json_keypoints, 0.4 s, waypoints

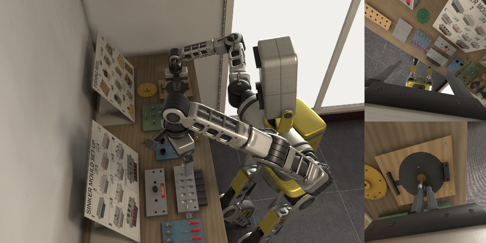R 135 -641 861, 0 0 -100, -93 37 0, 9. L 446 40 1303, 0 0 -100, 0 -100 0, 110. Base. Camera 689 600 2166, -28 -59 -76, -89 45 -3
{"right": {"points": [134.1, -640.9, 980.8, 148.2, -646.0, 860.8, 120.9, -635.2, 860.8]}, "left": {"points": [445.7, 40.4, 1423.0, 446.0, -24.8, 1303.0, 445.9, 105.2, 1302.9]}, "base": [0.0, 0.0, 0.000]}

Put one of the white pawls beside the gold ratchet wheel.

{"right": {"points": [134.5, -645.7, 972.3, 144.5, -649.2, 852.4, 125.4, -641.8, 852.3]}}
